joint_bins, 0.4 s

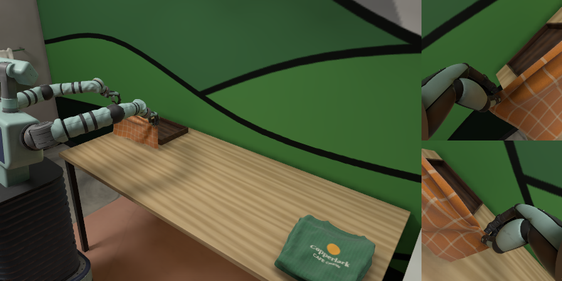R joints 101 45 -101 63 -121 43 -133, 738 -182 174, 20 1 -98, 98 3 20, 0, tips 14 34 103, 18 47 105, 4 45 104. L joints 88 42 -63 64 70 -71 68, 732 161 216, 19 1 -98, -98 -2 -19, 0, tips 12 -35 103, 17 -46 105, 3 -47 104. Torso joints 229. Base. Camera -495 -1585 1020, 70 55 -45, 63 -78 3

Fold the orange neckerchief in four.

127 124 129 119 133 127 123 0 128 128 128 128 128 128 128 128 128 130 124 129 119 126 132 123 0 128 128 128 128 128 128 128 128 128 128 128 128 128
